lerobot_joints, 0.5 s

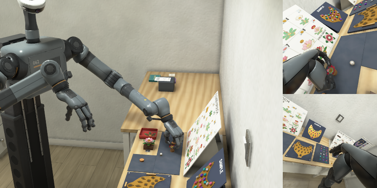R joints 31 67 -17 131 54 -90 52, 541 -239 356, 0 0 -100, 100 0 0, 96, tips 17 -13 122, 29 106 123, 6 107 125, -18 107 121. L joints 30 36 -35 71 40 -45 12, 679 273 24, -1 0 -100, -97 23 1, 12, tips 17 -25 108, 26 -64 110, 6 -44 70, -13 -40 62. Torso joints 738. Base. Camera 1413 -1120 967, -51 77 -38, 84 55 -2
{"right_j1.pos": 30.6, "right_j2.pos": 66.8, "right_j3.pos": -17.3, "right_j4.pos": 131.0, "right_j5.pos": 53.9, "right_j6.pos": -90.0, "right_j7.pos": 52.2, "right_grip.pos": 100, "right_thumb_x.pos": 16.9, "right_thumb_y.pos": -12.7, "right_thumb_z.pos": 121.9, "right_index_x.pos": 29.1, "right_index_y.pos": 106.0, "right_index_z.pos": 123.5, "right_middle_x.pos": 5.6, "right_middle_y.pos": 107.0, "right_middle_z.pos": 124.6, "right_ring_x.pos": -18.0, "right_ring_y.pos": 106.8, "right_ring_z.pos": 121.1, "left_j1.pos": 29.8, "left_j2.pos": 36.1, "left_j3.pos": -34.8, "left_j4.pos": 70.9, "left_j5.pos": 39.6, "left_j6.pos": -45.1, "left_j7.pos": 12.2, "left_grip.pos": 13, "left_thumb_x.pos": 17.2, "left_thumb_y.pos": -25.3, "left_thumb_z.pos": 108.1, "left_index_x.pos": 25.5, "left_index_y.pos": -64.5, "left_index_z.pos": 109.8, "left_middle_x.pos": 5.6, "left_middle_y.pos": -43.9, "left_middle_z.pos": 70.0, "left_ring_x.pos": -13.2, "left_ring_y.pos": -40.5, "left_ring_z.pos": 61.8, "t1.pos": 737.7, "forward.pos": 0.0, "left.pos": 0.0, "turn_left.pos": 0.0}

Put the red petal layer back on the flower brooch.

{"right_j1.pos": 30.6, "right_j2.pos": 66.7, "right_j3.pos": -17.3, "right_j4.pos": 131.0, "right_j5.pos": 53.8, "right_j6.pos": -90.0, "right_j7.pos": 52.2, "right_grip.pos": 100, "right_thumb_x.pos": 16.8, "right_thumb_y.pos": -12.7, "right_thumb_z.pos": 121.9, "right_index_x.pos": 29.1, "right_index_y.pos": 105.9, "right_index_z.pos": 123.5, "right_middle_x.pos": 5.6, "right_middle_y.pos": 107.0, "right_middle_z.pos": 124.6, "right_ring_x.pos": -18.0, "right_ring_y.pos": 106.8, "right_ring_z.pos": 121.1, "left_j1.pos": 14.5, "left_j2.pos": 41.6, "left_j3.pos": -30.7, "left_j4.pos": 97.9, "left_j5.pos": 23.6, "left_j6.pos": -56.9, "left_j7.pos": 34.0, "left_grip.pos": 0, "left_thumb_x.pos": 18.2, "left_thumb_y.pos": -27.3, "left_thumb_z.pos": 106.9, "left_index_x.pos": 25.5, "left_index_y.pos": -59.7, "left_index_z.pos": 107.9, "left_middle_x.pos": 5.6, "left_middle_y.pos": -43.9, "left_middle_z.pos": 70.7, "left_ring_x.pos": -13.2, "left_ring_y.pos": -40.5, "left_ring_z.pos": 62.5, "t1.pos": 738.0, "forward.pos": 0.0, "left.pos": 0.1, "turn_left.pos": 0.0}
